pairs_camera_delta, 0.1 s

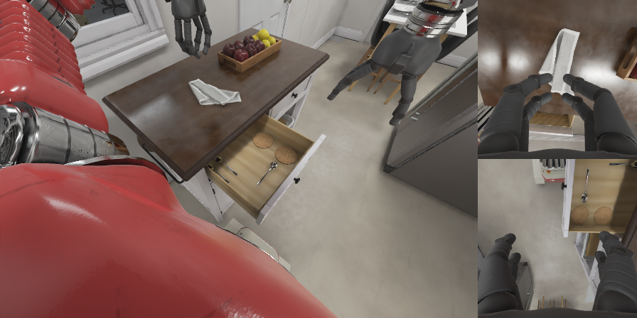R 312 -139 396, 0 54 84, -79 -52 33, 126, tips 18 -74 147, 18 74 147, -18 74 147, -18 -74 147. L -139 -360 527, 0 54 84, 56 -70 44, 16, tips 18 16 147, 18 -16 146, -18 -16 147, -18 16 147. Camera 1320, 0 -54 -84

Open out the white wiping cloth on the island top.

R: position x=+0 y=+0 z=+0 | L: position x=+0 y=+10 z=+8 rotation rx=+0.5 ry=-0.3 rz=-0.4 grip=-3 thumb thumb_x=+0 thumb_y=-2 thumb_z=+0 index index_x=+0 index_y=+2 index_z=+0 middle middle_x=+0 middle_y=+2 middle_z=+0 ring ring_x=+0 ring_y=-2 ring_z=+0
